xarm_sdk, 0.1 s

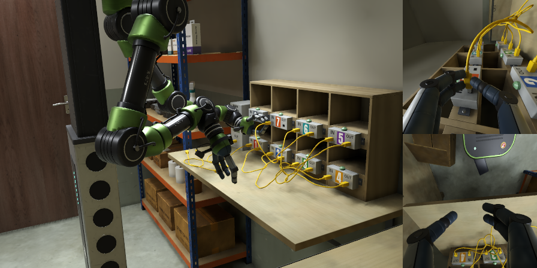R 285 -213 988, 26 0 -96, 0 100 0, 46, tips 0 -31 145, 12 31 147, -12 32 146. L 657 119 1058, 22 -95 21, 19 -17 -97, 6, tips 0 9 143, 12 -15 146, -12 -14 147. Base. Camera -247 -1193 1402, 40 89 -23, 91 -42 -5
right.set_servo_cartesian([285.0, -212.8, 987.7, 180.0, 15.2, 179.9])
right.set_gripper_position(307)
right.move_thumb(0.0, -31.5, 145.0)
right.move_index(11.5, 30.7, 146.8)
right.move_middle(-11.5, 31.6, 146.3)
left.set_servo_cartesian([657.0, 118.7, 1058.2, -77.7, 8.1, -165.1])
left.set_gripper_position(40)
left.move_thumb(0.0, 8.6, 143.1)
left.move_index(11.5, -14.9, 145.8)
left.move_middle(-11.5, -13.9, 146.5)
base.move(0.0, 0.0, 0.0)

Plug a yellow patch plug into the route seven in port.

right.set_servo_cartesian([284.4, -212.9, 987.9, 179.9, 15.3, 179.9])
right.set_gripper_position(310)
right.move_thumb(0.0, -31.8, 144.9)
right.move_index(11.5, 31.3, 146.7)
right.move_middle(-11.5, 31.8, 146.3)
left.set_servo_cartesian([662.9, 118.7, 1058.0, -77.8, 8.1, -165.1])
left.set_gripper_position(0)
left.move_thumb(0.0, -8.4, 134.1)
left.move_index(11.5, 0.1, 139.7)
left.move_middle(-11.5, 3.2, 139.4)
base.move(-0.1, 0.0, 0.0)
